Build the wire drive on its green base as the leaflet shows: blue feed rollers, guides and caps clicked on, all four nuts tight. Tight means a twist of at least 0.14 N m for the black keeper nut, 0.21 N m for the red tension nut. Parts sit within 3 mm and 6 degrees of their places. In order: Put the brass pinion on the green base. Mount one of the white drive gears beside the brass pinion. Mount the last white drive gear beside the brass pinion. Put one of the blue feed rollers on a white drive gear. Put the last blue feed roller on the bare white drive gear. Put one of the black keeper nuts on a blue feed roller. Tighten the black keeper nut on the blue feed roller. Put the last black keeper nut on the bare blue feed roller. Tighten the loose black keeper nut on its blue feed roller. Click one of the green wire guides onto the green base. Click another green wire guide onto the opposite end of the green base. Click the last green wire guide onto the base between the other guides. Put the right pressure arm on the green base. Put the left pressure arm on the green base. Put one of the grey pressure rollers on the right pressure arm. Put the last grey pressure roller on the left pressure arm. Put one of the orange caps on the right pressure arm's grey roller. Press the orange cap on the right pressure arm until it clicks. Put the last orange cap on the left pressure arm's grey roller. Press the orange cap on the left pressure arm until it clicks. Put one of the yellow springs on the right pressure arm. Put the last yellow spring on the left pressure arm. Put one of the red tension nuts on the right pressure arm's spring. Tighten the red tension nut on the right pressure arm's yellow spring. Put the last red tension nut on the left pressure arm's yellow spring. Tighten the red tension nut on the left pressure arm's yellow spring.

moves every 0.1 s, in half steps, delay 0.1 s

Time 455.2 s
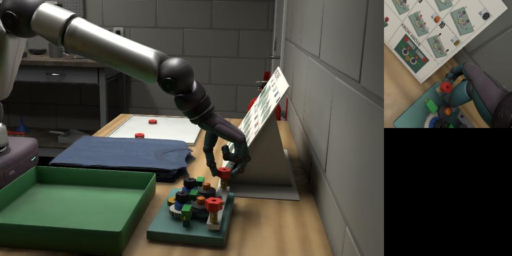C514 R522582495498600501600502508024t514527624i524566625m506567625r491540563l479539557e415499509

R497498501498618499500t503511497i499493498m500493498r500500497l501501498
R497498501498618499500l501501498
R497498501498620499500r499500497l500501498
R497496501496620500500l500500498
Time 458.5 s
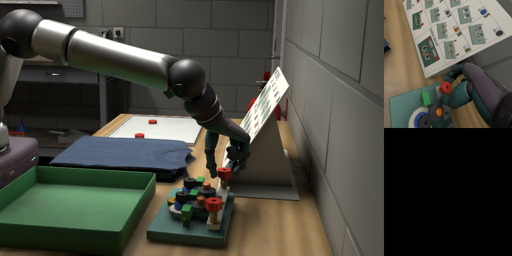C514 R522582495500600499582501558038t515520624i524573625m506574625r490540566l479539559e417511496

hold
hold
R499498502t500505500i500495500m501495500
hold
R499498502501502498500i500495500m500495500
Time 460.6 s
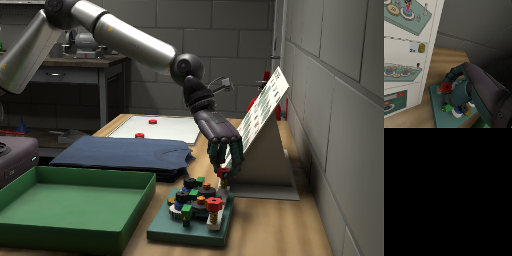C514 R522582495500600502556501417024t515527624i524566625m506566625r490541558l479541553e427499549

R499498502497594501500
R499498502497564501500
Rr499501499
Rt502508498i499495499m500495498
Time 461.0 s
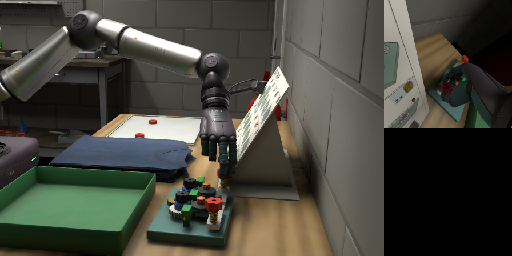C514 R522582495501600500503500400024t515527624i524565625m506566626r490542556l478541551e438511556

R497498501m500494498r499501500
Rt502509498r500501500
hold
Rt501505499i499497499m500496499
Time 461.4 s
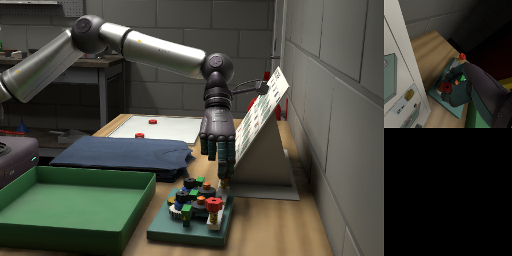C514 R522582495501600500498500400024t515527624i524566625m506567626r490542556l478542551e439513556

R497498501500496500500t500501500i500499500m500499500r500499500
R497498501500484500500t500498500i500502500m500502500
R497498501500466500500t500496500i500504500m500504500
R498498499502440501500t500494500i500506500m500507500r500500502l500499501
R496498498502414501500i500506500m500506499r500500504l500499503
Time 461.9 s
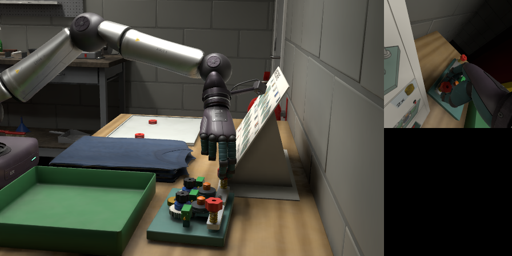C514 R522582495500600500506500400029t515525624i524569626m507569626r490542556l478542551e437511557

R495498496500394500500i500503500m500503499r500499503l500499503
R495498498501384498500r500499506l501499506
R496498498501380498500m500499500
R496498498501382498500r500499504l501499504
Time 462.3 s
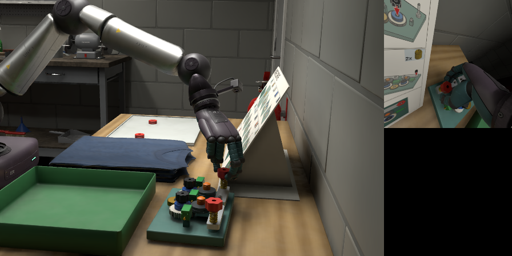C514 R522582496499600501557501418038t515521624i524574626m507574625r490541560l478540555e428499549

R499496497499382497500r500500502l500500502e438482330
R499494497500382496500r500500502
R498492495502380496500l500500501
R498492495502380496500
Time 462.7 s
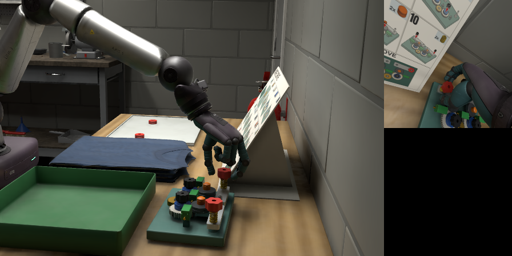C514 R522583496498600500596502473038t515520624i524573626m507573625r490540565l478539559e418495524

R498490495503384497500
R498494495503394497500
R498496495503416497500
R497498497503448497500
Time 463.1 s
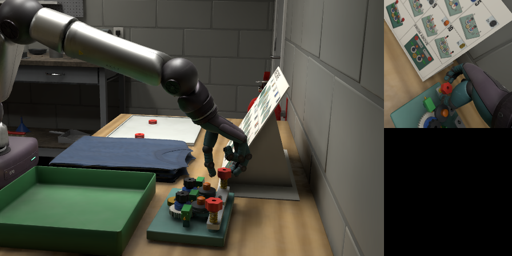C514 R522582496499600499592501539038t515520624i524573626m507573625r490541566l478539559e415506500

R496498498503476499500
hold
hold
R498500499
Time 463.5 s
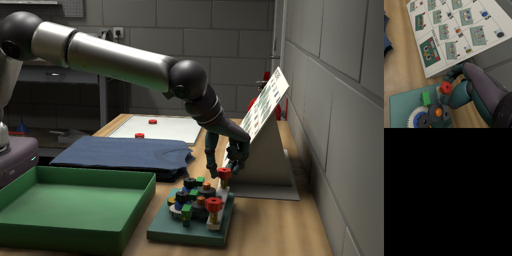C514 R522582495500600500580500559038t515520624i524573626m507573625r490541566l478539559e417512495

Rt500503500i500496500m500497500
Rt500504500i500494500m500495500
R497498501500502500500t500504500m500495500
R497498501500504500500t500504500i500494500m500495500
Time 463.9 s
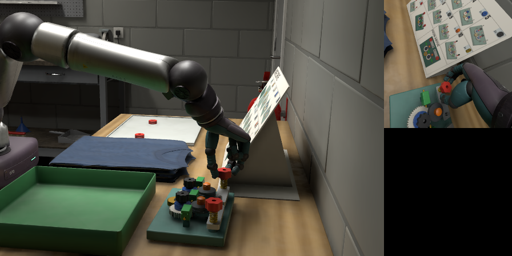C514 R522582495500600500581500559031t515523624i524569626m507570625r490541566l478539559e417512495

Rt500503500i500494500m500495500
R498498499500506500500t500503500i500494500m500498500
R498500499500510500500t500504500i499500499m500500499
R498500499500526500500t500503500i499496499m500498499
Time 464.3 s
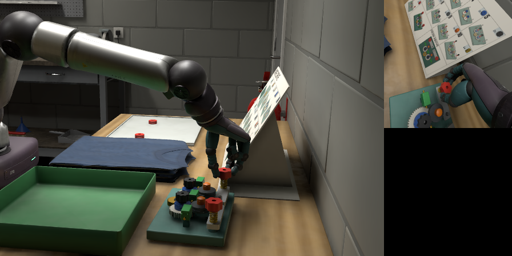C514 R522582495500600500582500557026t515526624i525565626m507567626r490541566l478539559e417512495

R497498501500542500500t501507498i499494498m500495498r500500498l501500498
R497498501500570500500t501507498i499492498r500500497
R497500501500594500500l501500497
R497500501500610500500t501509498m499495499r500500497
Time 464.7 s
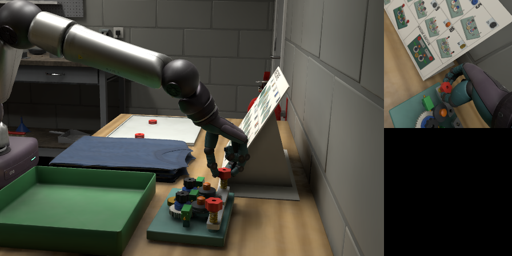C514 R522582495499600501595500532024t515527624i525565625m507566625r490540564l479539558e415506499

R497500501498616499500t502510498m499494499r500500497l501500497
R497500501498618499500t502511497i498492498
R497498501498616499500m500494498r500500497l500500498
R497498501498616499500l500500498
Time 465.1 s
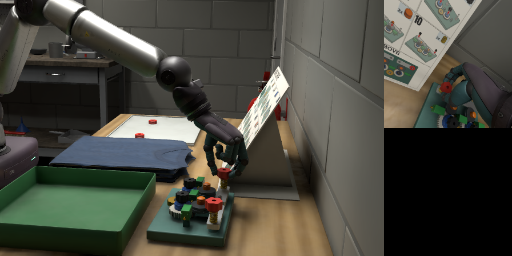C514 R522582495500600501594501466023t514527624i524565625m506566625r490540560l480539555e417495522

R497498501497618501500r500501497l500500498
R497498501497620501500
R497496501497620501500l500501498
R499496502497612501500
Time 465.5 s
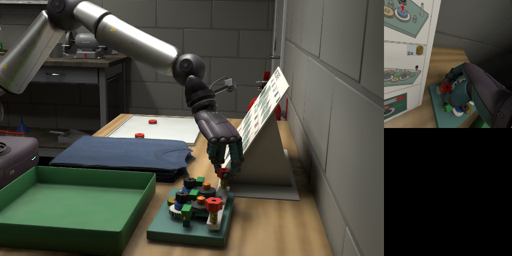C514 R522582495501600502552501414023t515527624i524565625m506565625r490541558l479539553e427498547

R499498502497600501500r499501499
R498498504497570501500
R497498503499538502500l500501499
Rr500501499
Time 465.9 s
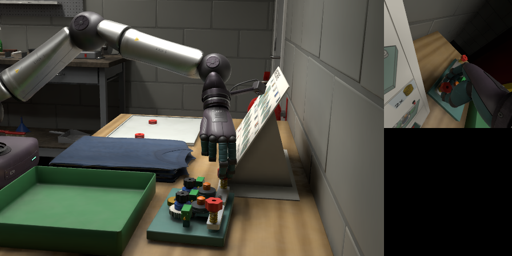C514 R522582495501600500501500400023t515527624i524565626m506565625r490542557l479540551e437511556

hold
hold
R497498501500496500500t501510498i499492498m500495498
R497498501500490500500t500504499i499497499m500498499
R497498501500470500500t500499500i500501500m500501500
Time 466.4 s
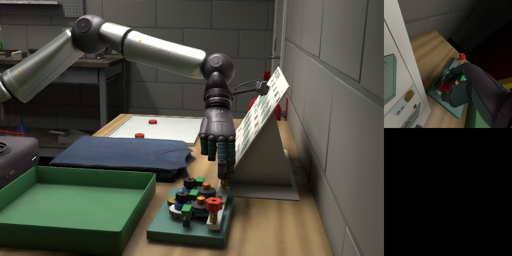C514 R522582495500600500498500400023t515527624i524565626m506566625r490543556l478541551e439513556

R497498501502444501500t500497500i500503500m500503500
R497498501502410501500t500495500i500504500m500504500
R498498499500386500500t500494500i500508500m500506500r500499502l500500502
R496500498501374498500t500496501i499506500m500506500r500498506l500499503
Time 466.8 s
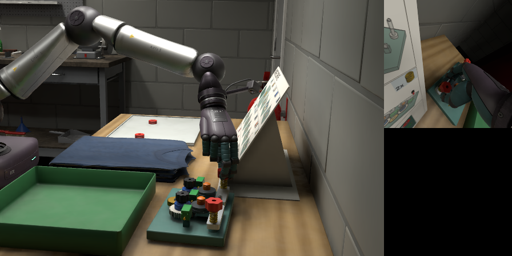C514 R522582495500600500525501403029t515525624i524568626m506569625r490543556l478541551e434506555

R496500500501372498500m500503500r500500505l501498506
R496498498501376498500i500500499r500499503l500499503
R498496499499378497500i500499500r500500502
R499494497502380496500r500500502l500500502
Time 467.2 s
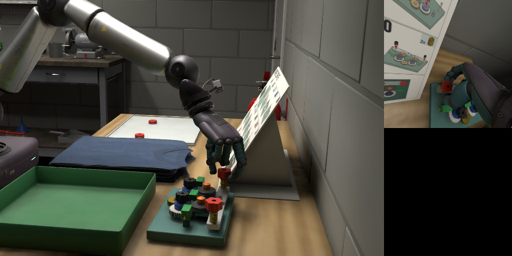C514 R521583496498600501583502444038t515520625i524574626m506574625r490541561l478540556e422495537

R499492497502376496500r500500502
R500490496504376495500r500500502
R500490496502384495500r500500502l501500502
R498492495504406495500r500500502
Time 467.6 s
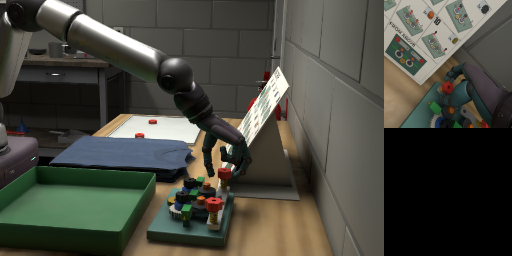C514 R522583496498600499599502511038t515520625i524573626m506574625r490541563l478540557e415499509

R497496497503442497500
R497498497503472499500r500499501l500500501
hold
R497498501
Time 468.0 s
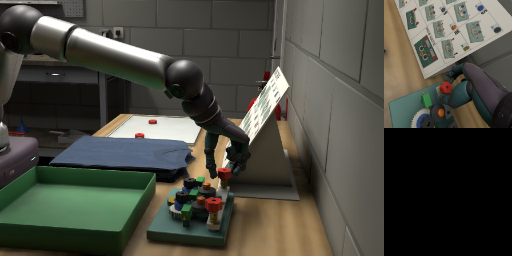C514 R522582495500600500586500551038t515520625i524573626m506574625r490541565l479539559e416509497

hold
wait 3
R499496502
hold
hold
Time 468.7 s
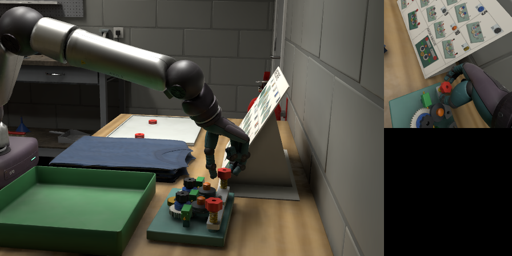C514 R522582495500600500586500552038t515520625i524573626m506574625r490540566l479539559e416509497

R499498502
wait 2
R498500499t500506500i500494500m500495500
R498500499500502500500
R498500499498504499500t500506500i500494500m500495500
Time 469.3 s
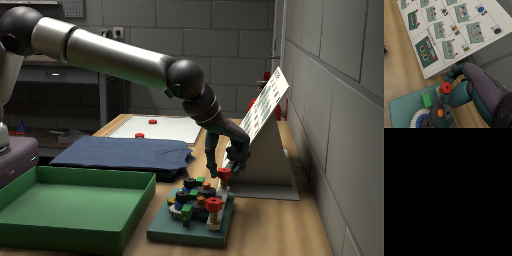C514 R522582495500600500586500552033t515523625i524570626m506571625r490540566l479539559e417509497

Rt500506500i500493500m500495500
R497498501500508500500t500501500i500493500m500495500
R497498501500514500500i500498499m500495500
R497500501500530500500t500506498i499496498m500499499
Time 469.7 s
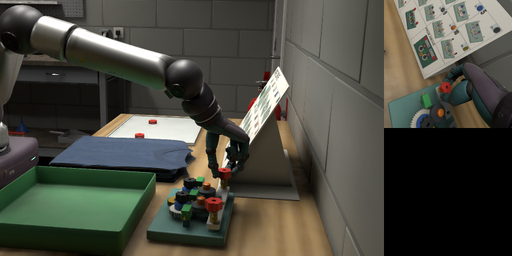C514 R522582495500600500587500549025t515525625i524565627m506566626r490540566l479539559e416509498

R496500500500550500500t501512497i499495498m500498498r500500499l500500499
R497500503500580500500t502515496i499492498m500496498r500500497l501500497
R497500503500604500500t502512498i499493499
R498500504498618499500r500500497
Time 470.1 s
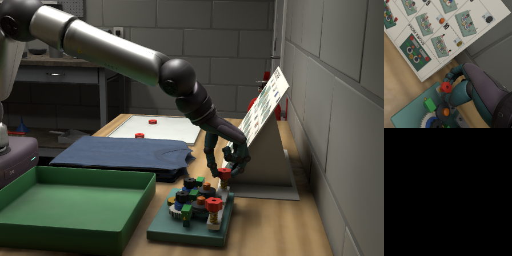C514 R522582495499600500598501518023t514528624i524565626m506566625r490540564l479539558e415502504

R498500504498620499500t504512497i498492498m500494498r500500497l501500498
R497500501498620499500t505514497l500500498
R497498501498620499500t505514496i498491497r500500497l500500498
R499498502498618499500r500500497l500500498
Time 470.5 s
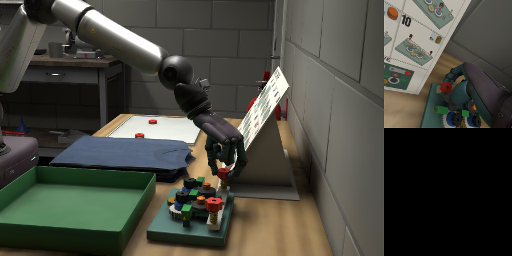C514 R522582495499600501587501451023t514528625i524565626m506566625r490540561l479540555e419494530

R499496502496610500500l500501498e562552617
R499496502496588500500
R499496502496554500500r500501498l500501498
hold
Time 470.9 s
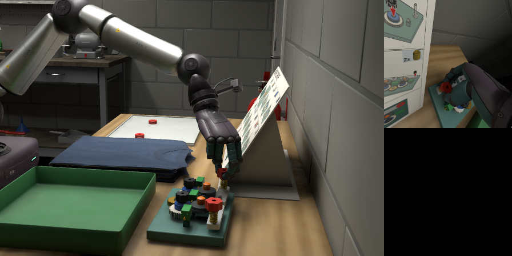C514 R522582495500600500545500411023t514528624i524565626m506566625r490540558l479540553e429500551

hold
Rt505514497m500493498r499501499l500501499
hold
Rt504511497i499492498m500494498
R497498501500498500500t502504499i500497499m500498499r501500500
R497498501502492501500t500499500i500501500m500501500l500499500
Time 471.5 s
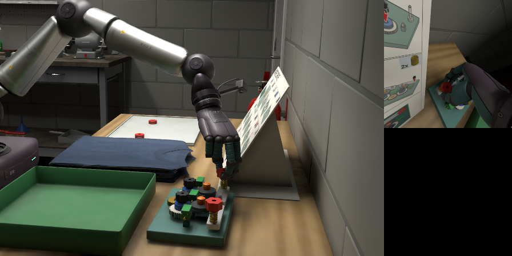C514 R522582495500600499539499408023t514528625i524565626m506566625r490541556l478542551e431502553

R497498501502474501500t500497500i499503500m500503500
R498498499500454500500t500495500i499505500m500505500
R496500498500426500500t501492500i499508500m500507500r500498503l501499504
R496500498500404500500t501495500i500506500r499499506l501499503
